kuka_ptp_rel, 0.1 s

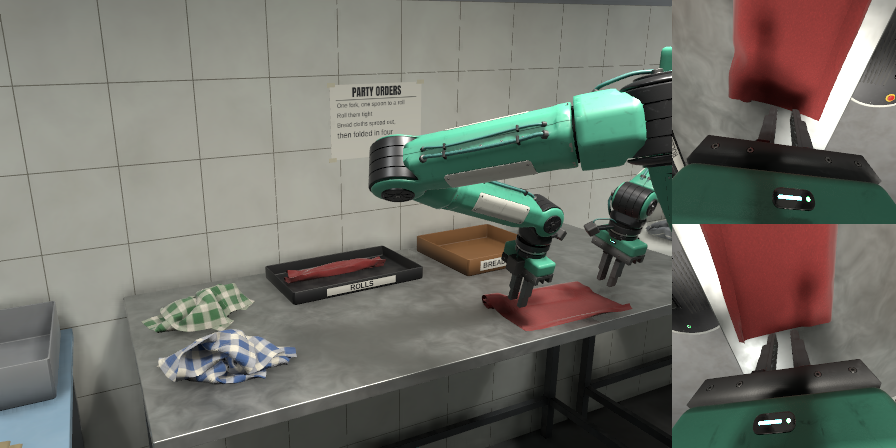R joints 76 39 -117 127 44 -74 16, 406 -148 55, 23 -2 -97, 97 -7 23, 20. L joints 76 36 -114 124 46 -71 5, 430 121 56, 24 -3 -97, -97 8 -24, 20. Torso joints 781. Base. Camera -411 1031 567, 85 -46 -27, -48 -88 -3

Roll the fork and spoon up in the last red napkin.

R: PTP_REL {A1 0.85, A2 -0.01, A3 0.76, A4 -2.68, A5 4.49, A6 1.59, A7 -3.71}
L: PTP_REL {A1 0.82, A2 -0.80, A3 0.65, A4 -3.12, A5 4.73, A6 1.02, A7 -3.54}
